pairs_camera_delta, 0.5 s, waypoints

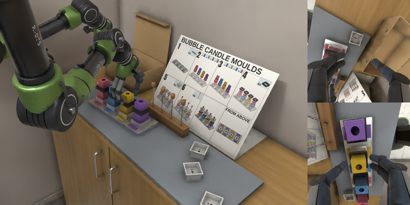R -93 -24 1096, -3 84 54, -70 37 -61, 51, tips 0 -35 145, 12 33 146, -12 33 147. L -182 -182 1227, 10 78 61, 46 -58 67, 63, tips 0 40 145, 12 -39 147, -12 -39 147. Base. Camera 678, 3 -84 -54

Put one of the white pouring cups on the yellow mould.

R: position x=+29 y=-3 z=-80 rotation rx=-0.8 ry=+12.9 rz=+8.2 grip=+12 thumb thumb_x=+0 thumb_y=-6 thumb_z=+0 index index_x=+0 index_y=+6 index_z=+0 middle middle_x=+0 middle_y=+6 middle_z=+0 | L: position x=+0 y=+0 z=+0 grip=+1 thumb thumb_x=+0 thumb_y=+0 thumb_z=+0 index index_x=+0 index_y=+0 index_z=+0 middle middle_x=+0 middle_y=+0 middle_z=+0 | base forward=+0 left=+0 turn_left=+0.0
